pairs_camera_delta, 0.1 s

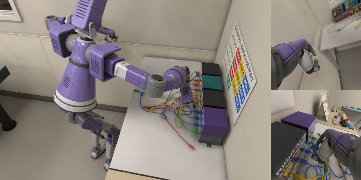R 345 104 1224, 40 71 57, -21 68 -70, 4, tips 19 33 107, 18 60 109, 7 44 63, -10 42 56. L -182 -384 1643, 21 69 69, -96 28 1, 7, tips 17 -31 106, 18 -63 108, 6 -43 74, -10 -40 66. Base. Camera 1041, -3 -72 -69

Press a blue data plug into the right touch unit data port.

R: position x=+1 y=+1 z=+1 rotation rx=-0.1 ry=-0.1 rz=-0.2 grip=-4 thumb thumb_x=+1 thumb_y=+24 thumb_z=-16 index index_x=+5 index_y=-23 index_z=-17 middle middle_x=+0 middle_y=-1 middle_z=+1 ring ring_x=+0 ring_y=+0 ring_z=+0 | L: position x=+0 y=+0 z=+0 thumb thumb_x=+0 thumb_y=+0 thumb_z=+0 index index_x=+0 index_y=+0 index_z=+0 middle middle_x=+0 middle_y=+0 middle_z=+0 ring ring_x=+0 ring_y=+0 ring_z=+0
